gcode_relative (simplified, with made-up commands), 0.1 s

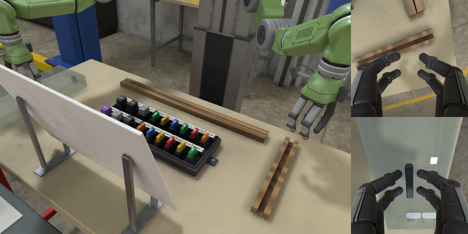R 645 -382 66, 0 0 -100, 0 -100 0, 26, tips 18 -20 146, 18 21 146, -18 21 146, -18 -21 146. L 415 463 124, 4 -3 -100, -92 39 -5, 33, tips 18 25 147, 18 -25 147, -18 -25 146, -18 25 147. Base. Camera 1042 455 530, -69 -42 -59, -54 84 4

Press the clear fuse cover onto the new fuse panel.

T1 G91 G1 X0.0 Y0.0 Z0.0 A0.0 B0.0 C0.0 S18.9
T1 M100 (thumb) 0.0 1.5 0.0
T1 M100 (index) 0.0 -1.4 0.0
T1 M100 (middle) 0.0 -1.4 0.0
T1 M100 (ring) 0.0 1.4 0.0
T2 G91 G1 X0.0 Y0.0 Z0.0 A0.0 B0.0 C0.0 S32.8
